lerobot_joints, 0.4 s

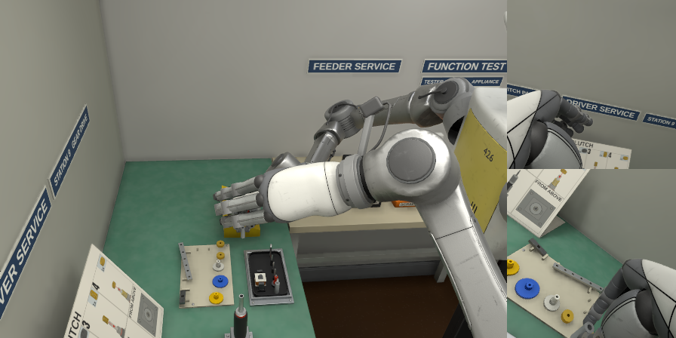R joints 39 50 -65 113 18 -66 71, 622 -182 918, 5 1 -100, 99 13 5, 2, tips 16 37 134, 17 61 136, 7 48 68, -11 47 60. L joints 45 75 -6 135 68 -79 105, 586 265 1394, 34 -66 -67, -90 -43 -3, 104, tips 9 10 133, 25 -112 135, 7 -113 135, -11 -113 131. Torso joints 832. Camera 600 762 1776, 0 -83 -56, -100 -2 4
{"right_j1.pos": 38.8, "right_j2.pos": 50.1, "right_j3.pos": -64.8, "right_j4.pos": 113.4, "right_j5.pos": 17.6, "right_j6.pos": -65.7, "right_j7.pos": 71.1, "right_grip.pos": 2, "right_thumb_x.pos": 16.3, "right_thumb_y.pos": 37.0, "right_thumb_z.pos": 133.9, "right_index_x.pos": 17.1, "right_index_y.pos": 61.3, "right_index_z.pos": 136.0, "right_middle_x.pos": 7.3, "right_middle_y.pos": 48.4, "right_middle_z.pos": 68.3, "right_ring_x.pos": -10.8, "right_ring_y.pos": 46.9, "right_ring_z.pos": 60.0, "left_j1.pos": 45.1, "left_j2.pos": 74.8, "left_j3.pos": -6.4, "left_j4.pos": 134.7, "left_j5.pos": 68.5, "left_j6.pos": -79.1, "left_j7.pos": 104.9, "left_grip.pos": 100, "left_thumb_x.pos": 8.8, "left_thumb_y.pos": 9.9, "left_thumb_z.pos": 133.1, "left_index_x.pos": 24.9, "left_index_y.pos": -112.5, "left_index_z.pos": 134.8, "left_middle_x.pos": 6.5, "left_middle_y.pos": -112.5, "left_middle_z.pos": 135.3, "left_ring_x.pos": -11.4, "left_ring_y.pos": -113.1, "left_ring_z.pos": 131.3, "t1.pos": 832.2}

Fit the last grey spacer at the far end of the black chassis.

{"right_j1.pos": 32.7, "right_j2.pos": 52.3, "right_j3.pos": -66.9, "right_j4.pos": 124.8, "right_j5.pos": 11.1, "right_j6.pos": -72.5, "right_j7.pos": 75.6, "right_grip.pos": 0, "right_thumb_x.pos": 17.0, "right_thumb_y.pos": 44.8, "right_thumb_z.pos": 131.3, "right_index_x.pos": 18.4, "right_index_y.pos": 52.5, "right_index_z.pos": 132.5, "right_middle_x.pos": 7.3, "right_middle_y.pos": 47.8, "right_middle_z.pos": 68.5, "right_ring_x.pos": -10.8, "right_ring_y.pos": 46.3, "right_ring_z.pos": 60.3, "left_j1.pos": 45.2, "left_j2.pos": 74.7, "left_j3.pos": -6.6, "left_j4.pos": 134.6, "left_j5.pos": 68.3, "left_j6.pos": -79.1, "left_j7.pos": 104.9, "left_grip.pos": 100, "left_thumb_x.pos": 8.8, "left_thumb_y.pos": 9.9, "left_thumb_z.pos": 133.1, "left_index_x.pos": 24.9, "left_index_y.pos": -112.5, "left_index_z.pos": 134.8, "left_middle_x.pos": 6.5, "left_middle_y.pos": -112.5, "left_middle_z.pos": 135.3, "left_ring_x.pos": -11.4, "left_ring_y.pos": -113.1, "left_ring_z.pos": 131.3, "t1.pos": 832.2}
